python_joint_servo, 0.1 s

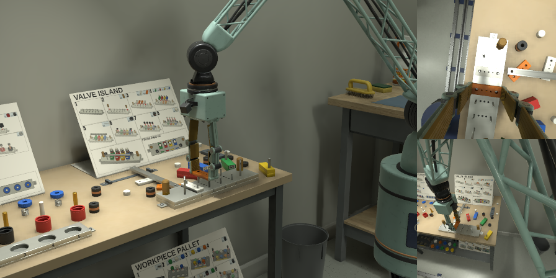R joints 70 32 107 1 41 -34, 280 -680 76, 1 0 -100, -59 -81 0, 75. Torso joints 21. Base. Camera 1758 -305 621, -93 -23 -28, -23 97 -2
arm.servo_j([1.222, 0.552, 1.870, 0.011, 0.715, -0.600])
arm.gripper.move(0.075)
torso.move(0.021)
base.move(0.000, 0.000, 0.000)

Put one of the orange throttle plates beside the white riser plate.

arm.servo_j([1.222, 0.554, 1.871, 0.011, 0.711, -0.600])
arm.gripper.move(0.066)
